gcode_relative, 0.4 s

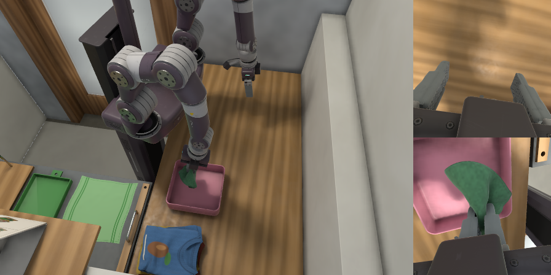R 249 -208 957, -19 -6 -98, -94 -28 20, 12. L 323 236 1004, 18 3 -98, 24 -97 1, 92. Base. Camera 525 -672 1957, -23 51 -83, 91 40 -1

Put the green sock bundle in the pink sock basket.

T1 G91 G1 X-6.1 Y-0.4 Z-26.2 A-0.6 B1.3 C-1.6 S6.7
